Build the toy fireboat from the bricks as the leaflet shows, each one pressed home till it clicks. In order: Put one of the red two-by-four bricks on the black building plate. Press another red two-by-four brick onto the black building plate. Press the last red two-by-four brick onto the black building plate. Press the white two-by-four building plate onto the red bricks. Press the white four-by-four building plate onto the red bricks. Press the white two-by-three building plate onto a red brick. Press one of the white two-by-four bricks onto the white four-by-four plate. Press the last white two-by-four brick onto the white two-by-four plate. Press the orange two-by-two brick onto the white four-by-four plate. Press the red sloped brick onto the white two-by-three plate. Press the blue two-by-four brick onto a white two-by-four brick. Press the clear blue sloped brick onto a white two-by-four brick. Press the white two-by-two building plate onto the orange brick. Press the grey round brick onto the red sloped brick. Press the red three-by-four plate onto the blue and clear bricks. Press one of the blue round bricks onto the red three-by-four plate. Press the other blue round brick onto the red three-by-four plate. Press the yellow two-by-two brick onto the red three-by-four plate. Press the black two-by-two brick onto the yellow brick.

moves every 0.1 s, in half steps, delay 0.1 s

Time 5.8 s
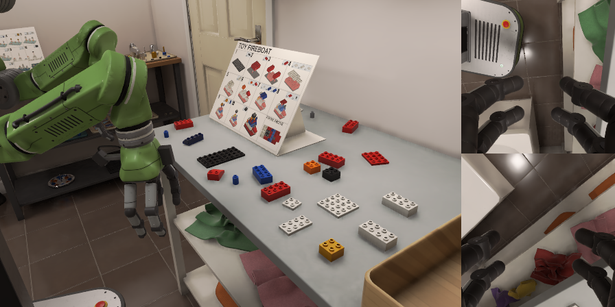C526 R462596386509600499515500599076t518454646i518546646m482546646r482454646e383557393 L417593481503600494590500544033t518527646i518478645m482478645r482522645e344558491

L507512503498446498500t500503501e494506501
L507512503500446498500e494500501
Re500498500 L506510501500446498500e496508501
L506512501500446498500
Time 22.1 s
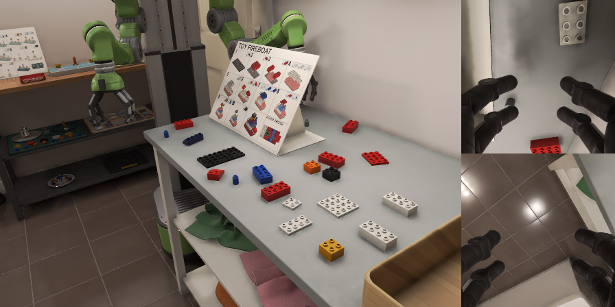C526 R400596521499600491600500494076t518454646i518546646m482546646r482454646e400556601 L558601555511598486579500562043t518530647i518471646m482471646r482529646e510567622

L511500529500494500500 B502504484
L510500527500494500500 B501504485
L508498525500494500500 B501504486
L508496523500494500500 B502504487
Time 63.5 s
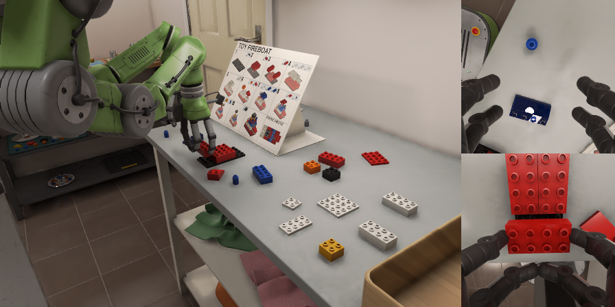C526 R472605475500600499550500414057t518464646i518537647m482506640r482494640e448551403 L452600527500600500547501588078t519547646i518453647m482453646r482547647e396556477

R502524500
R502514500
R500506500
R500502500
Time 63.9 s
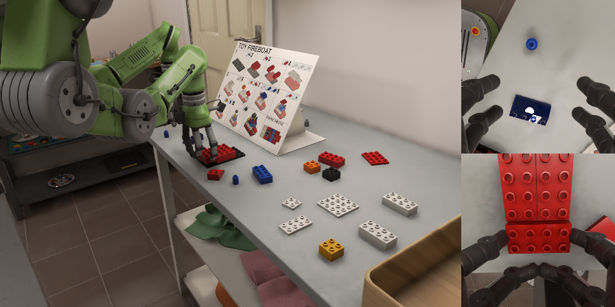C526 R472610475499600499550500414057t518464646i518537647m482506640r482494640e448553403 L452600527500600500547501588078t519547646i518453647m482453646r482547647e396556477

R500502500
R500502498
R500504498
R500504498
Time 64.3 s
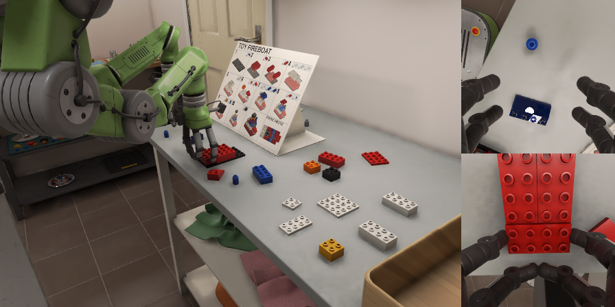C526 R472611476500600500550500414057t518464646i518537647m482506640r482494640e448554403 L452600527500600500547500588078t519547646i518453647m482453646r482547647e396556477

hold
hold
R499508496
R499514496
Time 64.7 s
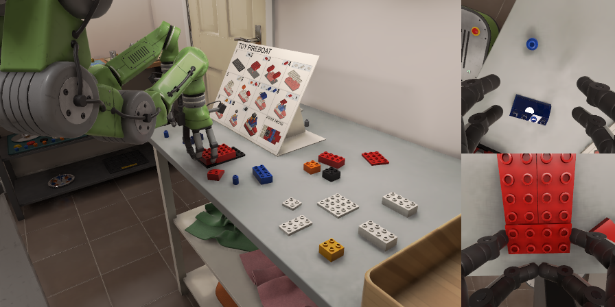C526 R473611476500600500550500414057t518465646i518538646m482506640r482494640e448554403 L452600526500600500547500588078t519547646i518453647m482453646r482547647e396556477

R497518494
R497520494
R497526494
R497530492i500463489
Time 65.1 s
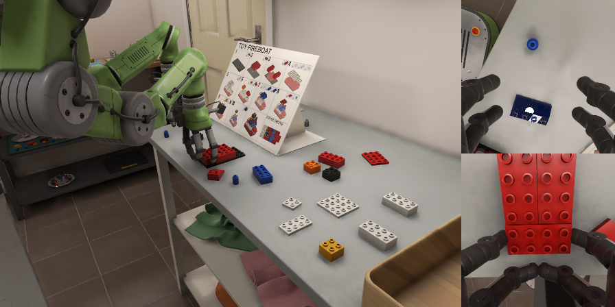C526 R473612476501600501550500414057t518465646i518538646m482506640r482494640e448554402 L451600526500600500547500588078t519547646i518453647m482453646r482547647e396556477

R497530492
R498532490
hold
R498530490
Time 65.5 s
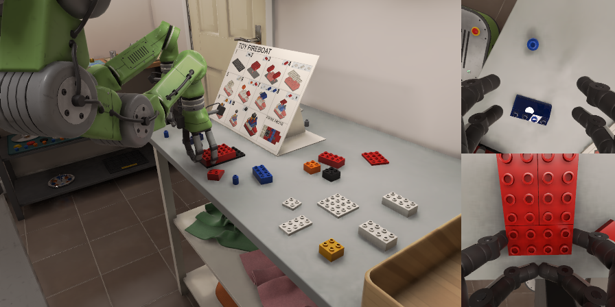C526 R472613476501600502550501414057t518465646i518538645m482506640r482494640e448555402 L451600526500600500547500588078t519547646i518453647m482453646r482547647e396556477

hold
hold
R499522492t500513498i500480498m500498499r500502499
R499516494t500501500i500499500m500499500r500501500
R499510496t500499500i500501500m500501500r500499500
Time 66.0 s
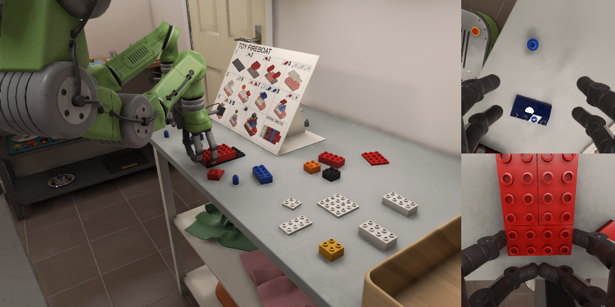C526 R472613476501600501550500414058t518465646i518538645m482507640r482493640e448555402 L451600526500600500547500588078t519547646i518453647m482453646r482547647e396556477

R500502498t500499500i500501500m500502500r500498500
R500492498t500499500i500501500m500503500r500497500
R498492498t500498500i500502500m500503500r500497500
R498494498t500492500i500508501m500517504r500483504
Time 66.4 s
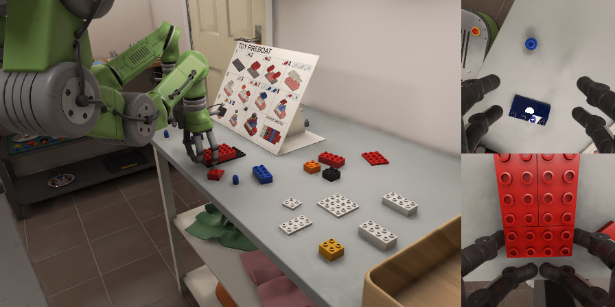C526 R473613476500600500550500414062t518462646i518541645m482509640r482491640e448555403 L452600527500600499547501588078t519547646i518453647m482453646r482547647e396556477

R498494498t500486500i500513501m500531506r500469506
R500494498t500489500m500532505r500468505
R500490498t500496500i500505500m500523502r500477502
R500472498t500502500i500499500m500512501r500488501
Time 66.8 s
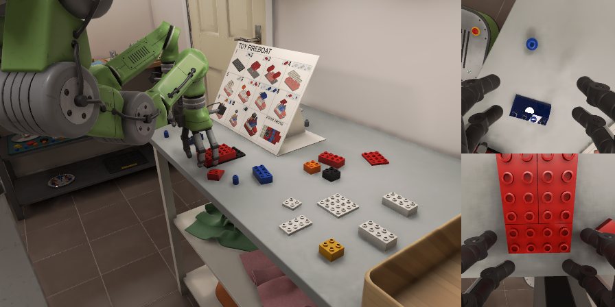C526 R472612476500600500550500414087t518450646i518552647m482538646r482462646e448554403 L452600527500600500547501588078t519547646i518453647m482453646r482547647e396556477

R502458498500502500500t500504500i500496500m500505500r500495500
R517466491500518500500i500495500
R536482484498536500500t500502500i500495500
R547492480498548500500
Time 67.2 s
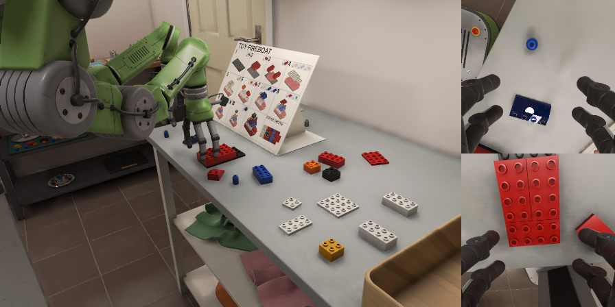C526 R475605474500600500542500409079t518453646i518549646m482546646r482454646e448552403 L451600526500600500547500588078t519547646i518453647m482453646r482547647e396556477

R555496479500554500500
R558498483500554500500
R556498485500554498500
R556500483500554498500
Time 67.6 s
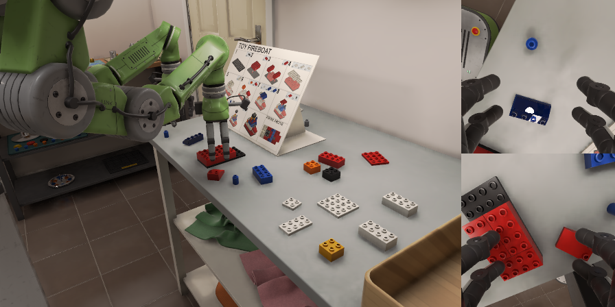C526 R488605471499600500502500400077t518454646i518546647m482546646r482454646e451552403 L452600527500600500547500588078t519547646i518453647m482453646r482547647e396556477

R558500483500554498500
R558500483500554500500
R558498483500554500500
R558498485500554498500
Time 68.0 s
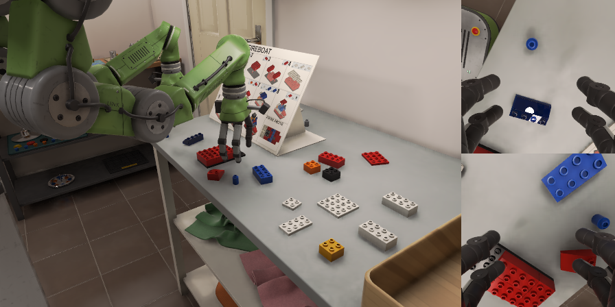C526 R500605467499600500461500408077t518454646i518546647m482546646r482454646e456554405 L452600526500600500547500588078t519547646i518453647m482453646r482547647e396556477

R557500487500554498500
R557500489500554498500
R557498489500554498500
R559498491500554498500
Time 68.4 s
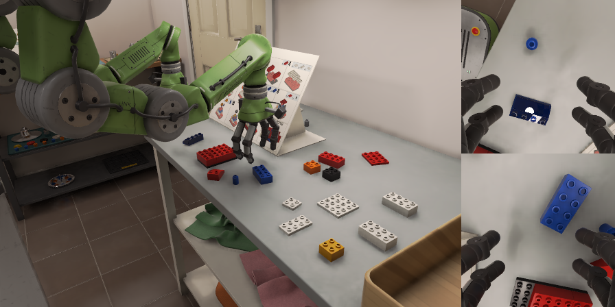C526 R514605464499600500427499432077t518454646i518546647m482546646r482454646e462554407 L452600526500600500547500588078t519547646i518453647m482453646r482547647e396556477

R558498495500554500500
R558498497500554500500
R560498496500554498500
R559498499500554498500
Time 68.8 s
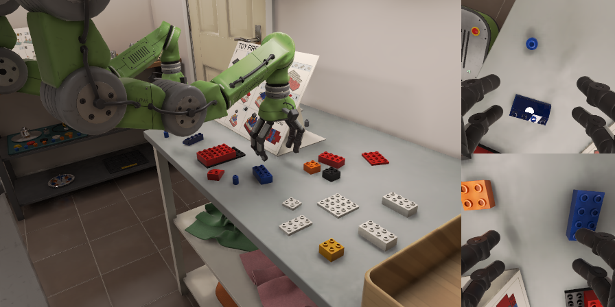C526 R527605463499600500406499467077t518454646i518546647m482546646r482454646e470554411 L452600526500600500547500588078t519547646i518453647m482453646r482547647e396556477

R559498499502554498500e541486518
R559500501502554498500
R557498503500554498500
R557498503500554498500
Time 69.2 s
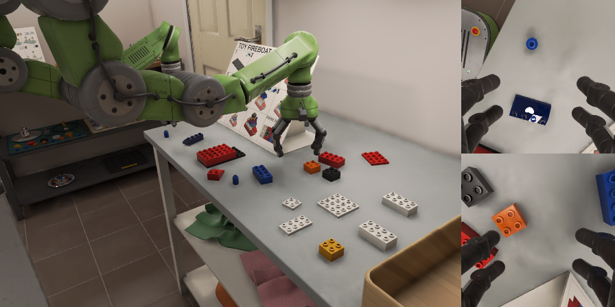C526 R540605464499600500400499509077t518454646i518546647m482546646r482454646e479551415 L452600526500600500547500588078t519547646i518453647m482453646r482547647e396556477

R558498505502554498500
R558500507502554498500
R558498509500554498500
R554498508500552500500
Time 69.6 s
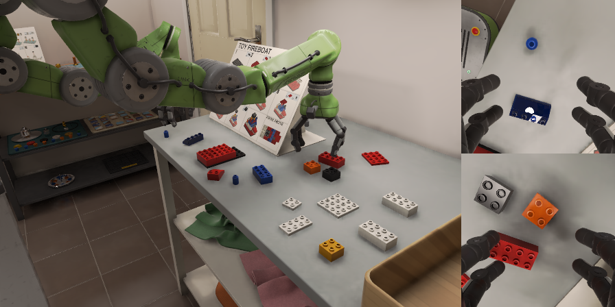C526 R554605465500600500413500549077t518454646i518546647m482546646r482454646e490547420 L452600526500600500547500588078t519547646i518453647m482453646r482547647e396556477

R548498509502546498500
R535498507502536498500
R523498504502524498500
R511498502502512498500
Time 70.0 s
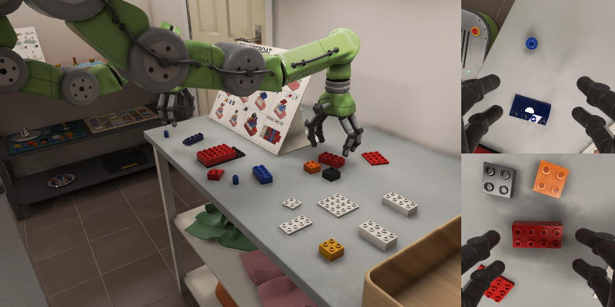C526 R564605467499600500432500574077t518454646i518546647m482546646r482454646e499540424 L452600526500600500547500588078t519547646i518453647m482453646r482547647e396556476

R502498500
hold
R498498498500500500500
hold
hold
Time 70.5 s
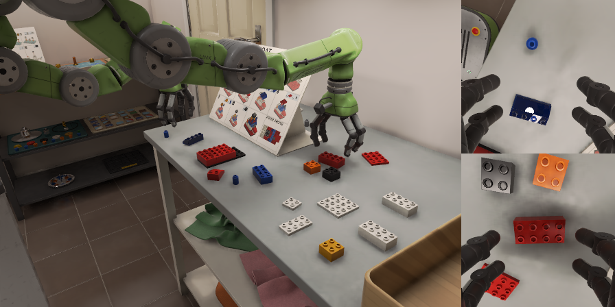C526 R565605467500600500435500576077t518454646i518546647m482546646r482454646e500539424 L452600526500600500547500588078t519547646i518453647m482453646r482547647e396556476

hold
R496498499
R498504502
R503514506
R503520508
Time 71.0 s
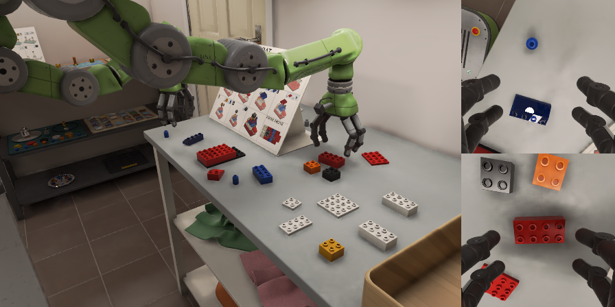C526 R565606467500600500435500576077t518454646i518546647m482546646r482454646e501538424 L452600526500600500547500588078t519547646i518453647m482453646r482547647e396556476

R501524504
R498524500
R498518498
R495512497t500505500i500494500m500494500r500506500
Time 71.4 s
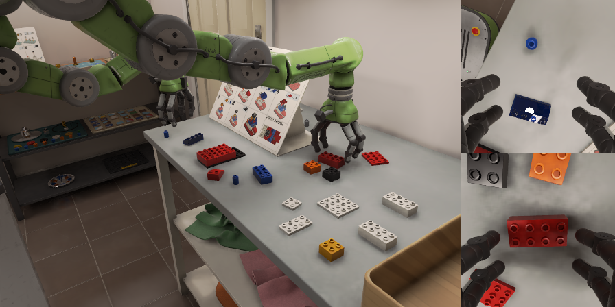C526 R566612469500600500435500576077t518454646i518546647m482546646r482454646e502537426 L452600526500600500547500588078t519547646i518453647m482453646r482547647e396556476

R495506497t500511500i500489500m500488500r500512500
R498504498t500512500i500488500m500488500r500512500
Rt500512500i500488500m500488500r500512500
Rt500503500i500494500m500495500r500505500
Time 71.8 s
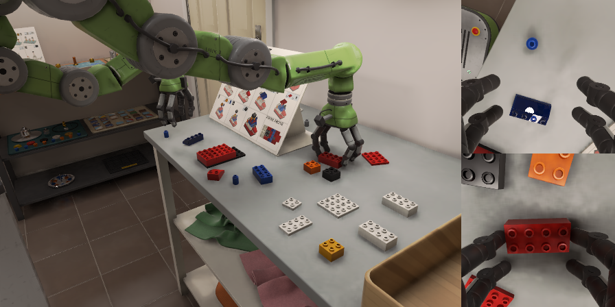C526 R566614469500600500435500576061t518462647i518539647m482537646r482463646e502537426 L452600526500600500547500588078t519547646i518453647m482453646r482547647e396556476

Rt500513497i500479495m500484496r500517496
Rt500522494i500465490m500472491r500528491
Rt500526493i500461488m500470489r500529489
Rt500531491i500458486m500477491r500523491
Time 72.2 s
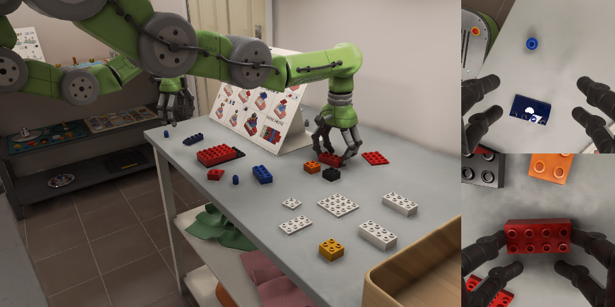C526 R566614469500600500435500576058t518463646i518537646m482520643r482481643e503537426 L452600526500600500547500588078t519547646i518453647m482453646r482547647e396556477

Ri500458485m500489496r500511496
R496494499m500493498r500508498
R496486499
R498474498
